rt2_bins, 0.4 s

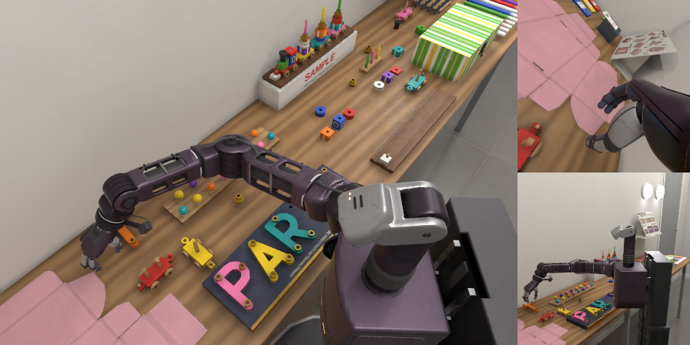R 611 -137 151, 7 -8 -99, 68 74 -1, 42, tips 12 12 105, 20 66 106, 6 67 105, -9 34 55, -18 33 50. Base. Camera 236 253 994, 3 -61 -79, -100 -3 -1

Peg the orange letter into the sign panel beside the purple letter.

0 146 62 121 118 116 127 122 128 128 128 128 128 128 128 128 128 128 128 128 128 128 128 128 128 128
